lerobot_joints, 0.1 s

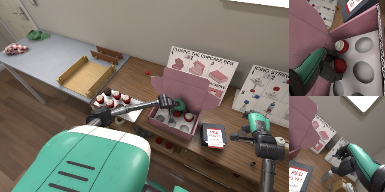R joints 12 52 14 118 54 -62 8, 531 -356 239, 43 7 -90, 89 14 44, 34, tips 15 23 125, 21 71 125, 4 71 125, -12 72 122, -28 74 110. L joints 60 18 -64 83 40 -62 4, 569 -33 44, 17 15 -97, -64 77 0, 49, tips 13 -14 124, 24 -77 125, 6 -79 125, -10 -41 59, -21 -41 54. Torso joints 300. Base. Camera 32 -150 913, 51 33 -79, 47 -88 -7
{"right_j1.pos": 12.3, "right_j2.pos": 52.4, "right_j3.pos": 13.5, "right_j4.pos": 118.0, "right_j5.pos": 54.1, "right_j6.pos": -62.3, "right_j7.pos": 7.8, "right_grip.pos": 35, "right_thumb_x.pos": 15.0, "right_thumb_y.pos": 22.6, "right_thumb_z.pos": 124.5, "right_index_x.pos": 21.0, "right_index_y.pos": 71.1, "right_index_z.pos": 125.3, "right_middle_x.pos": 4.1, "right_middle_y.pos": 71.2, "right_middle_z.pos": 125.3, "right_ring_x.pos": -12.4, "right_ring_y.pos": 71.8, "right_ring_z.pos": 121.7, "right_little_x.pos": -27.5, "right_little_y.pos": 74.1, "right_little_z.pos": 109.5, "left_j1.pos": 59.6, "left_j2.pos": 17.6, "left_j3.pos": -64.3, "left_j4.pos": 83.1, "left_j5.pos": 39.9, "left_j6.pos": -62.1, "left_j7.pos": 3.9, "left_grip.pos": 51, "left_thumb_x.pos": 13.4, "left_thumb_y.pos": -14.2, "left_thumb_z.pos": 124.0, "left_index_x.pos": 23.6, "left_index_y.pos": -77.0, "left_index_z.pos": 125.3, "left_middle_x.pos": 5.7, "left_middle_y.pos": -78.6, "left_middle_z.pos": 124.8, "left_ring_x.pos": -10.2, "left_ring_y.pos": -41.4, "left_ring_z.pos": 59.5, "left_little_x.pos": -21.5, "left_little_y.pos": -40.6, "left_little_z.pos": 53.9, "t1.pos": 299.6, "forward.pos": 0.0, "left.pos": 0.0, "turn_left.pos": 0.0}

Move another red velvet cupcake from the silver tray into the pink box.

{"right_j1.pos": 12.4, "right_j2.pos": 52.4, "right_j3.pos": 13.5, "right_j4.pos": 118.0, "right_j5.pos": 54.1, "right_j6.pos": -62.4, "right_j7.pos": 7.8, "right_grip.pos": 35, "right_thumb_x.pos": 15.1, "right_thumb_y.pos": 22.3, "right_thumb_z.pos": 124.6, "right_index_x.pos": 21.0, "right_index_y.pos": 71.2, "right_index_z.pos": 125.3, "right_middle_x.pos": 4.1, "right_middle_y.pos": 71.1, "right_middle_z.pos": 125.3, "right_ring_x.pos": -12.5, "right_ring_y.pos": 71.7, "right_ring_z.pos": 121.7, "right_little_x.pos": -27.5, "right_little_y.pos": 73.9, "right_little_z.pos": 109.5, "left_j1.pos": 59.6, "left_j2.pos": 17.6, "left_j3.pos": -64.3, "left_j4.pos": 83.1, "left_j5.pos": 39.9, "left_j6.pos": -62.1, "left_j7.pos": 3.9, "left_grip.pos": 56, "left_thumb_x.pos": 13.4, "left_thumb_y.pos": -11.2, "left_thumb_z.pos": 124.0, "left_index_x.pos": 23.6, "left_index_y.pos": -81.0, "left_index_z.pos": 125.3, "left_middle_x.pos": 5.7, "left_middle_y.pos": -79.7, "left_middle_z.pos": 124.9, "left_ring_x.pos": -10.4, "left_ring_y.pos": -41.6, "left_ring_z.pos": 59.3, "left_little_x.pos": -21.1, "left_little_y.pos": -40.6, "left_little_z.pos": 53.8, "t1.pos": 299.6, "forward.pos": 0.0, "left.pos": 0.0, "turn_left.pos": 0.0}
